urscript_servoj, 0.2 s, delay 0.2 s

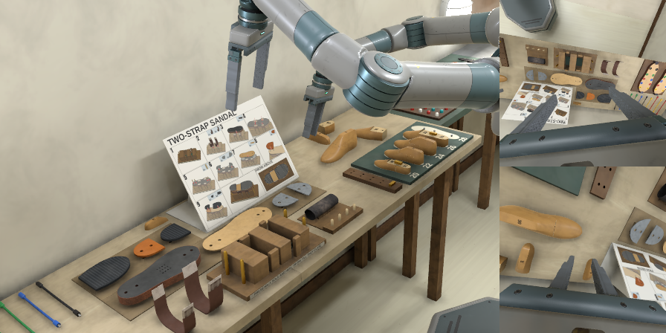R joints 76 32 -86 83 -103 68 -121, 731 -141 94, 20 21 -96, 11 96 24, 43. L joints 115 60 -84 82 -85 108 -157, 624 501 489, 20 0 -98, 0 100 0, 128. Torso joints 748. Base. Camera -21 1701 1001, 42 -78 -46, -89 -44 -8
servoj([1.3192, 0.5557, -1.4950, 1.4445, -1.7970, 1.1887, -2.1087]) # right
rq_move(170) # right
servoj([2.0152, 1.0484, -1.4732, 1.4304, -1.4909, 1.8872, -2.7410]) # left
rq_move(0) # left
set_torso([0.748])
set_base([0.000, 0.000, 0.0000])

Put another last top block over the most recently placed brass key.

servoj([1.2830, 0.3754, -1.4761, 1.1117, -1.7825, 1.0875, -2.2953]) # right
servoj([2.0159, 1.0490, -1.4725, 1.4324, -1.4894, 1.8881, -2.7390]) # left
